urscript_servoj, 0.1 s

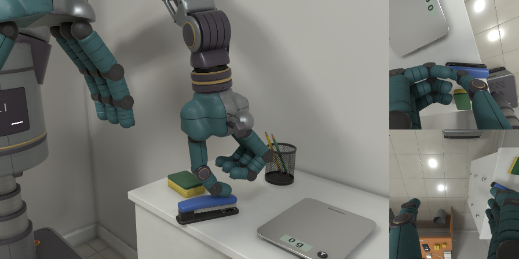R joints -10 50 -3 77 -21 58 -71, 803 -115 280, 0 0 -100, 0 100 0, 202, tips 0 -119 232, 37 116 235, 0 116 235, -37 116 235. L joints -2 67 -10 67 -25 45 82, 855 238 66, 4 11 -99, -39 -91 -12, 0, tips 0 -6 228, 37 -18 173, 0 -18 173, -37 -18 173. Torso joints 228. Camera 1353 -335 428, -69 67 -28, 70 72 0
servoj([-0.1701, 0.8702, -0.0566, 1.3363, -0.3621, 1.0113, -1.2331]) # right
rq_move(0) # right
set_thumb([0.000, -0.119, 0.232]) # right
set_index([0.037, 0.116, 0.235]) # right
set_middle([0.000, 0.116, 0.235]) # right
set_ring([-0.037, 0.116, 0.235]) # right
servoj([-0.0314, 1.1747, -0.1708, 1.1664, -0.4350, 0.7882, 1.4388]) # left
rq_move(255) # left
set_thumb([0.000, -0.006, 0.228]) # left
set_index([0.037, -0.018, 0.173]) # left
set_middle([0.000, -0.018, 0.173]) # left
set_ring([-0.037, -0.018, 0.173]) # left
set_torso([0.228])

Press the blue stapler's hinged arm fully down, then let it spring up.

servoj([-0.1699, 0.8734, -0.0562, 1.3305, -0.3615, 1.0150, -1.2340]) # right
servoj([-0.0257, 1.1904, -0.1725, 1.1636, -0.4350, 0.7742, 1.4392]) # left
set_thumb([0.000, 0.002, 0.233]) # left
set_middle([0.000, -0.018, 0.174]) # left
